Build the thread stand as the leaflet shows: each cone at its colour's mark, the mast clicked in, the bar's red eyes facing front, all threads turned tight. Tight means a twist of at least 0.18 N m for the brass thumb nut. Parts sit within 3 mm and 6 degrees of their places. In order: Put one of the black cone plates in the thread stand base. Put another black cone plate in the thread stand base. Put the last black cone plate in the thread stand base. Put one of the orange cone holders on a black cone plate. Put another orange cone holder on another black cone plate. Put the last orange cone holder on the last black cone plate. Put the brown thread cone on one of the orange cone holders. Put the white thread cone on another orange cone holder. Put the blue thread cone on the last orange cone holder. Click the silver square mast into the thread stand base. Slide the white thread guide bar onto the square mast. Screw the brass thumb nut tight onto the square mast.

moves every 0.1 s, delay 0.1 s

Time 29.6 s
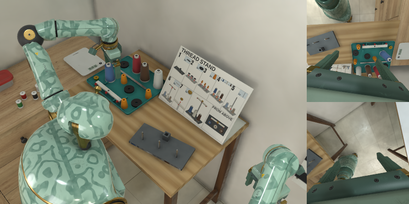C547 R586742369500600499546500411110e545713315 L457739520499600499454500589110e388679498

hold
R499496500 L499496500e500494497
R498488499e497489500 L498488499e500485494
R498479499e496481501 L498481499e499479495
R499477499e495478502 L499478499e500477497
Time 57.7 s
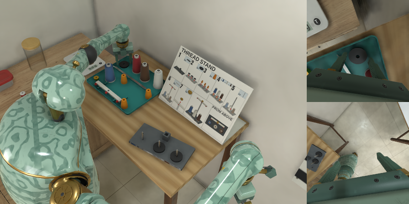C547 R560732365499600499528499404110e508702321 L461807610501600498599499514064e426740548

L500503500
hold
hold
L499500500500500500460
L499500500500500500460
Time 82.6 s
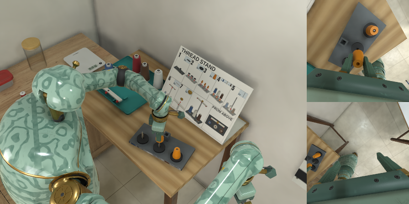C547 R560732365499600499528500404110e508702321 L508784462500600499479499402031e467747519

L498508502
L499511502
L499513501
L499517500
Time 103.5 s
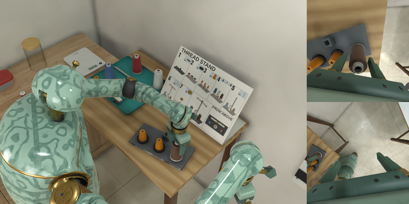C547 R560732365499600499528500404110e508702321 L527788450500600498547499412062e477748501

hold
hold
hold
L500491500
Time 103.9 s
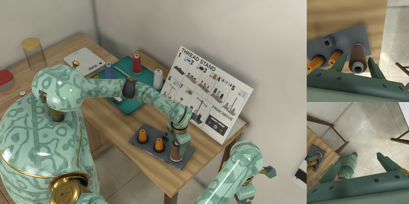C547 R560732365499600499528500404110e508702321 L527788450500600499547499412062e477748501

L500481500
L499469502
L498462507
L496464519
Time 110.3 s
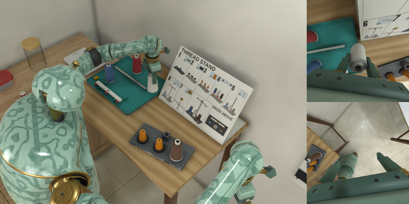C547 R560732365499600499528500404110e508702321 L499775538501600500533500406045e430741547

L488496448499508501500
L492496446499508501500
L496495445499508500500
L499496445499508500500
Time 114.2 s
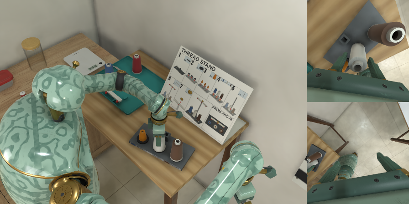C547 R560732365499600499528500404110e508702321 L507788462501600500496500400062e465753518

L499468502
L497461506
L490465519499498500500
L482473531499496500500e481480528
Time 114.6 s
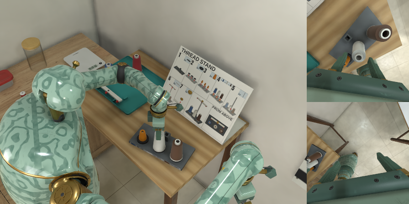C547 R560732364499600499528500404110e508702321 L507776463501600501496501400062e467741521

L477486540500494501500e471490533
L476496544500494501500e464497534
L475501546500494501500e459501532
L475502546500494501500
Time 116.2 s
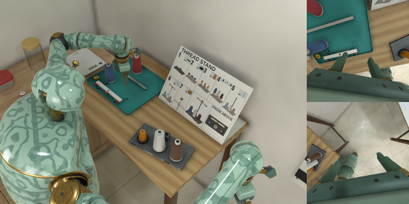C547 R560732365499600499528500404110e508702321 L464771542501600499531499405062e390721550

L475501546501494500500
L475501545501494500500
L475501545501494500500
L475502543500495500500
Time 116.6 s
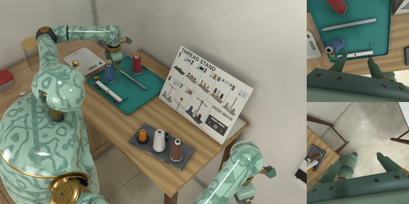C547 R560732365499600499528500404110e508702321 L455772559501600499539499408062e383714548

L477503539500495500500
L481504533501496501500
L489508521501497501500
L495511508
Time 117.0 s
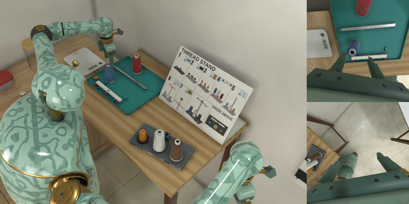C547 R560732365500600499528500404110e508702321 L444774578500600499546499411062e380712546

L499508502
L500502500
hold
hold
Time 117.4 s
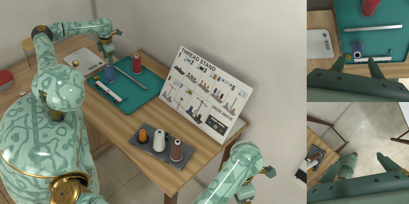C547 R560732365499600499528500404110e508702321 L444777579500600499547499411062e380712546

L499507500
L498515500500500499500
L499523500
L499526500
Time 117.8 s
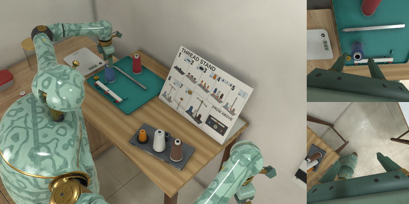C547 R560732365500600499528500404110e508702321 L443783579501600499547499412062e380713547

L499524500
L499519500
L500513500
L500508500
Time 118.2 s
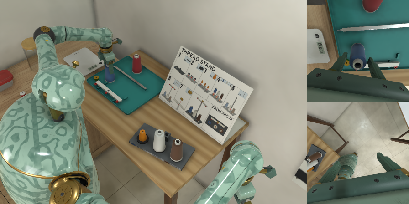C547 R560732365499600499528500404110e508702321 L443792579501600499547499412062e382715548

L500503500
hold
hold
L499500500500500500460
L499500500500500500460
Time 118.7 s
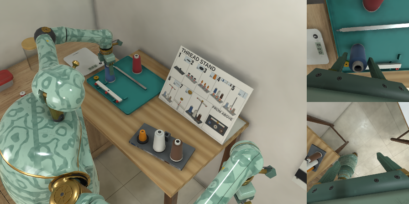C547 R560732365500600499528500404110e508702321 L443793579501600499547499412062e382715548

L500500500500500500460
L500499499500500500490
L500499499500500500490
L500499500500500500490
hold
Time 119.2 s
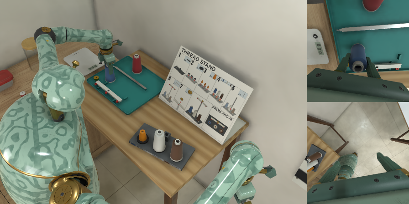C547 R560732365499600499528499404110e508702321 L444793579501600499547499412045e382715548

hold
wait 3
L499490499
L500480497
L506474485500497500500
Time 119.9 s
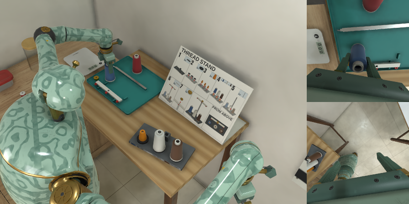C547 R560732365499600499528499404110e508702321 L444789579501600499547499412045e381714547

L513474471500494500500
L518481459499492500500e500501500
L521490452499491500500
L522494450499491500500
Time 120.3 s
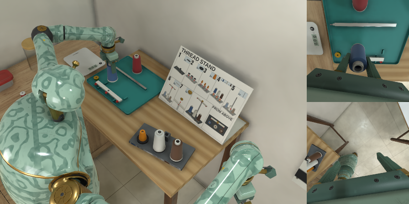C547 R560732365499600499528499404110e508702321 L449781565501600500555499416045e380712547

L522495450499491500500
L522494449499491500500
L522494449499490500500
L522494449499490500500
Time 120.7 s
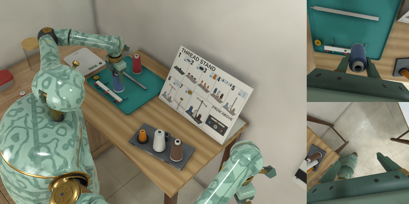C547 R560732365500600499528499404110e508702321 L460778541501600500567499426045e388719550

L522494450499491501500
L522494450499491501500
L522494449499490500500
L521494450500490500500
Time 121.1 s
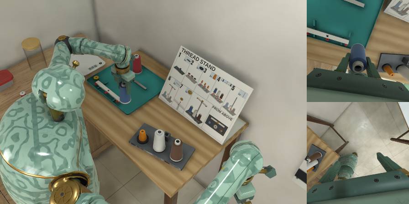C547 R560732365500600499528499404110e508702321 L469776522500600499576499435045e400729552

L521494450500490500500
L521494451499491500500
L521493450499491500500
L521493450500490500500
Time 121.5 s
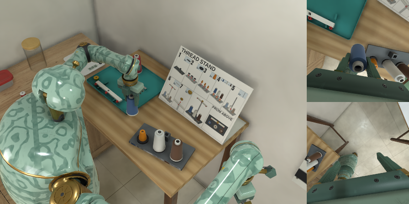C547 R560732365500600499528499404110e508702321 L479773498500600499585499448045e430737548

L521493450499490500500
L519494455499491500500
L516496461499492500500
L511501474499495499500
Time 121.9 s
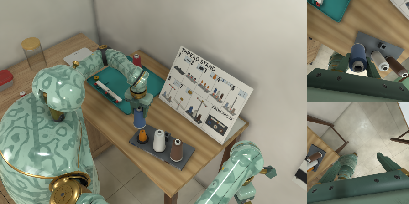C547 R561732365500600499528499404110e508702321 L488771478500600499591500459045e451734538

L505506486499497499500
L501506495
L500502499
hold
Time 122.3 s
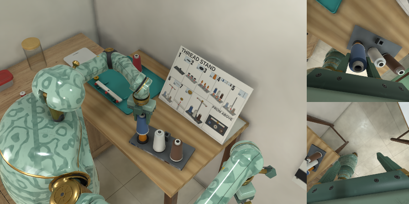C547 R560732365499600499528499404110e508702321 L489773475500600498592499462045e453735536

hold
L499503500
L498508501501500501500
L498512501
L499514500
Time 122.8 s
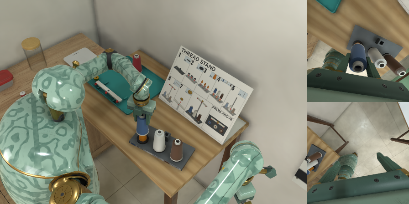C547 R560732365499600499528500404110e508702321 L489775475500600499592500462045e453738536

L500518500
L499521500
L499519500
L499514500e496515498
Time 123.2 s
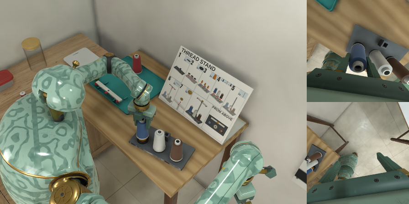C547 R560732365499600499528500404110e508702321 L489783475499600499592500462045e452743535

L499510500
L500506500
L500503500
hold
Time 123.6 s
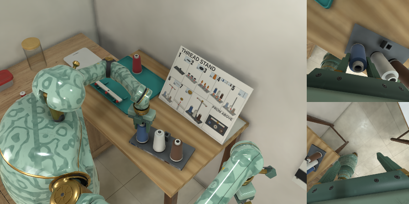C547 R560732365499600499528500404110e508702321 L489788475500600499592500462045e450748534

L499500500
hold
L499500500500500500517
hold
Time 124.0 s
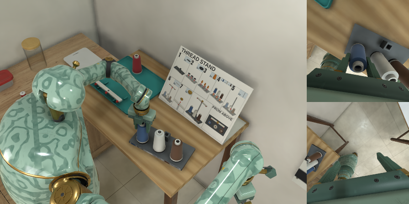C547 R560732365499600499528500404110e508702321 L489788475500600499592500462046e450748534

hold
hold
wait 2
L500491500
L500481501
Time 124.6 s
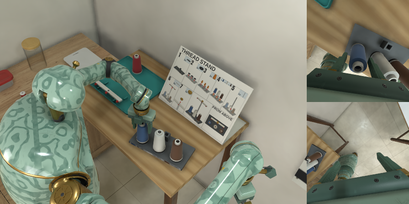C547 R560732365499600499528500404110e508702321 L489788475500600499592500462062e451746535

L500471507499498500500
L500468516497495500500
L501479530495492499500
L502495542493489498500
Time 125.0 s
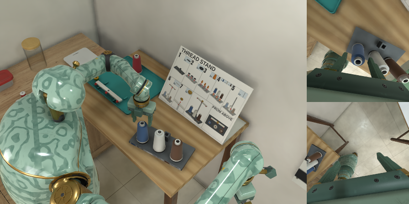C547 R560732364499600499528500404110e508702321 L489777478500600497594499465062e449739538

L502505548492487499500e455511519
L503508549492487499500
L502509549492487498500
L502508549493486498500
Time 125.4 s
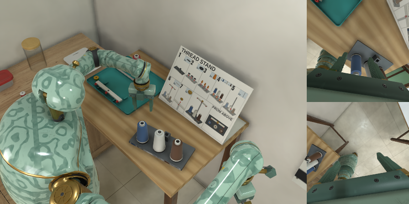C547 R560732365500600499528500404110e508702321 L490777498504599486598494483062e431741546

L500508549493486498500
L498509549492487498500
L495509549492487498500
L493508547493486498464
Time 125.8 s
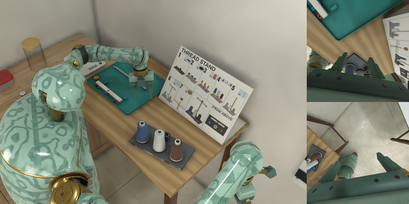C547 R560732365499600499528500404110e508702321 L490782522511596474599490507062e412739550

L490508547493486498500
L488508546492486498500
L486508546492486498500
L483508545492487499500
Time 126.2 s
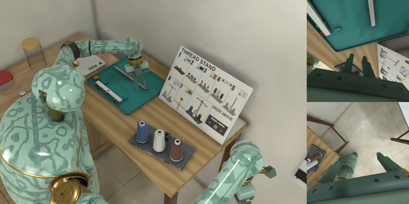C547 R560732365499600499528500404110e508702321 L486785543520592465595490529026e402735551

L481507544492487499500
L479508544493487498500
L477508543493486498500
L476507542493486499500
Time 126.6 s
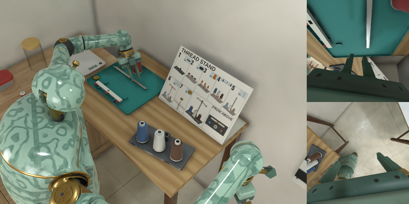C547 R560732365499600499528500404110e508702321 L478789562530586459587493548026e397732551

L476507542493487499500
L477508542492488498500
L480508537493489498500
L483509530495490499500
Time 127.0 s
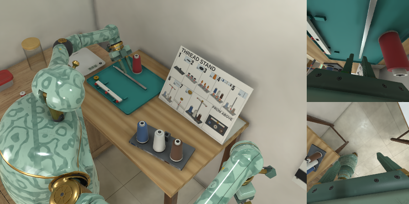C547 R560732365500600499528500404110e508702321 L467792581541580456576498565026e400736551

L489512517497494500500
L496513507
L500508501
L500502500500500501500
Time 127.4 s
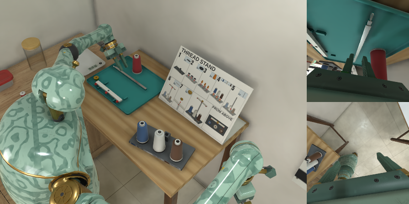C547 R560732365500600499528500404110e508702321 L464797588545578456571500571026e404740550

hold
hold
hold
hold
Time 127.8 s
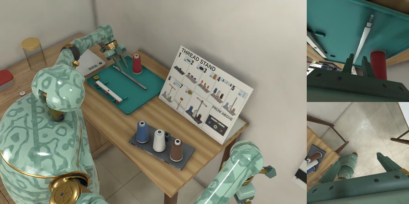C547 R560732365500600499528500404110e508702321 L464797588544578456571500571026e405740550

L502507499
L503514498
L503517498499500501500e511514496
L500517499
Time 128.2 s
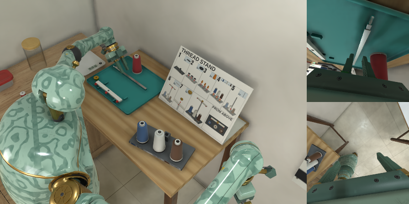C547 R560732365500600499528500404110e508702321 L465802587544578455571501571026e408744549

L500514500
L500508500
L500504499
L499501500
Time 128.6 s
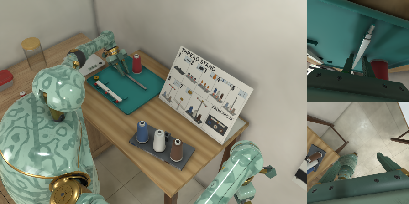C547 R560732365500600499528500404110e508702321 L465807587543578455571502571026e411746549

hold
L499501500500501500474
hold
hold
hold
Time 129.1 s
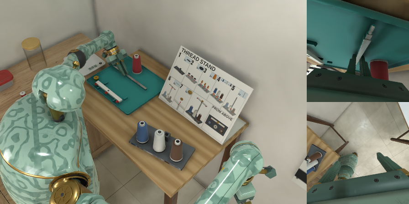C547 R560732365499600499528500404110e508702321 L465807587544578455571501570011e411746548

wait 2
L500491500
L500480499
L500466498501501500500
L501458494503504500500
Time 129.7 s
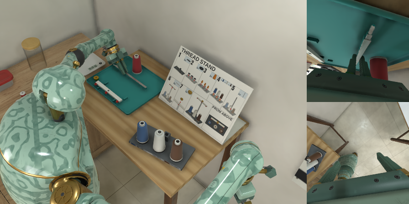C547 R561732365499600499528499404110e508702321 L465803588543578455571501570011e409745549

L506459484507512499500
L510465473511519499500
L513475465515525500500
L515482460517529500500
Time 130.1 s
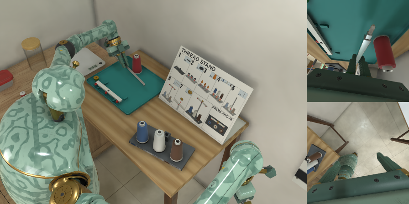C547 R560732365499600499528499404110e508702321 L468785579533585459584493553011e397732551

L516486459517531500500
L516486459518531500500
L517486460518531500500
L517487460517531500500
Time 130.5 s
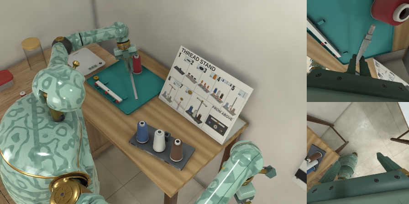C547 R560732365499600499528499404110e508702321 L475779561516595474599485506011e399732551

L518487460517530500500
L518486461518530501500
L518486461518530501500
L519486461517530499500
